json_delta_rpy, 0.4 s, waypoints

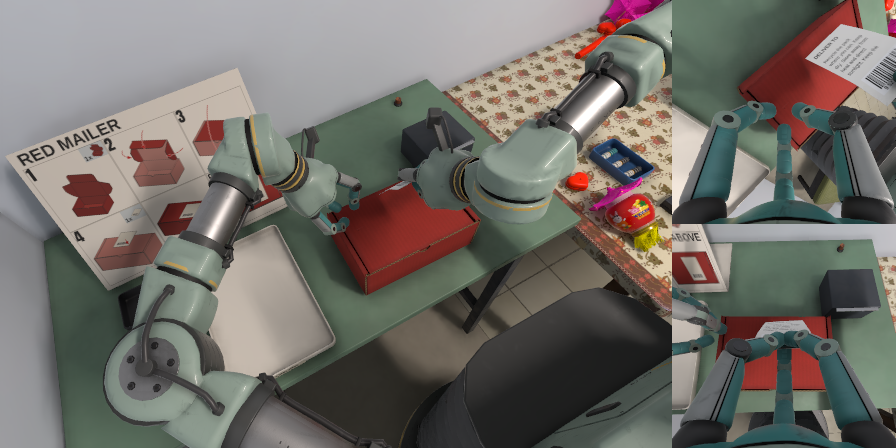R 499 27 192, 71 -1 -70, -36 -86 -35, 0, tips 0 -7 146, 7 3 146, -8 5 145. L 534 150 140, -5 -47 -88, -8 -88 47, 22, tips 0 19 147, 16 -10 146, -16 -9 146. Base. Camera 163 302 707, 52 -19 -83, -45 -89 -8

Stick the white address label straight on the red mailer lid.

{"right": {"position": {"x": -8.4, "y": 17.8, "z": -5.0}, "rotation": {"roll": 0.2, "pitch": 0.0, "yaw": 0.1}, "thumb": {"thumb_x": 0.0, "thumb_y": 4.3, "thumb_z": -2.2}, "index": {"index_x": -8.1, "index_y": -4.0, "index_z": -4.4}, "middle": {"middle_x": 4.4, "middle_y": -3.2, "middle_z": -2.4}}, "left": {"position": {"x": 0.0, "y": -1.2, "z": 0.2}, "grip": 0.16, "thumb": {"thumb_x": 0.0, "thumb_y": 0.1, "thumb_z": -0.4}, "index": {"index_x": 0.2, "index_y": -0.3, "index_z": 0.1}, "middle": {"middle_x": -0.3, "middle_y": -0.1, "middle_z": 0.1}}, "base": {"forward": 0.4, "left": 0.0, "turn_left": 0.1}}
